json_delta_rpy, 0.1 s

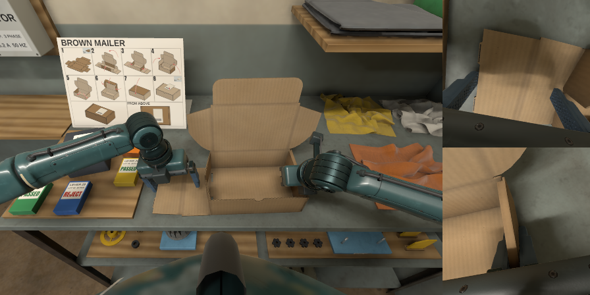R 469 -200 25, 56 2 -83, 5 -100 1, 9. L 443 126 24, 5 -14 -99, 3 -99 15, 110. Base. Head 0 46. Camera 109 0 514, 70 0 -72, 0 -100 0

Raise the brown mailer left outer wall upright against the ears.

{"right": {"grip": 0.07}, "left": {"position": {"x": 0.3, "y": -3.1, "z": 9.7}, "rotation": {"roll": -1.3, "pitch": -0.4, "yaw": 0.1}, "grip": 0.99}}
